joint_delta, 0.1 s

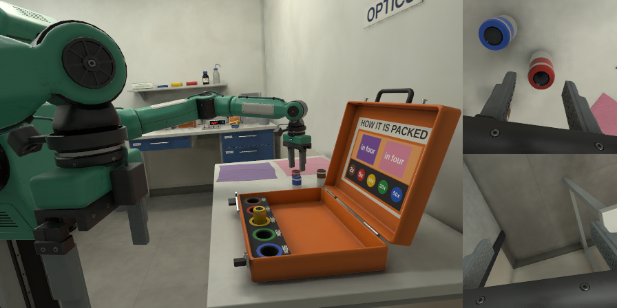R joints 116 70 -99 122 -74 98 -127, 451 -341 185, 0 0 -100, 0 100 0, 110. L joints 100 40 -107 64 102 -84 51, 737 376 79, 0 0 -100, -50 87 0, 52. Torso joints 511. Base. Camera 622 -571 360, -13 96 -23, 99 12 -7

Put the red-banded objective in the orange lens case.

L481503502507491518505500 B500500500
